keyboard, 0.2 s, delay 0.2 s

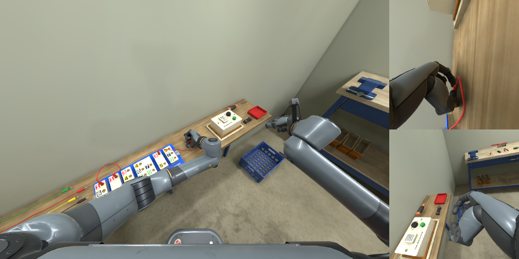R 326 395 392, -41 69 59, 89 16 43, 9, tips 17 28 107, 26 64 109, 6 44 75, -13 40 67. L -51 620 462, -73 68 8, 6 18 -98, 0, tips 17 -35 107, 25 -57 108, 6 -44 69, -13 -40 62. Base. Head 0 48. Camera 626, 0 74 67, 100 0 0

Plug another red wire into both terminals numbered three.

R> x1 L> r8 w1 thumb 3 -10 -6 index 0 10 -7 ring 0 -1 -1
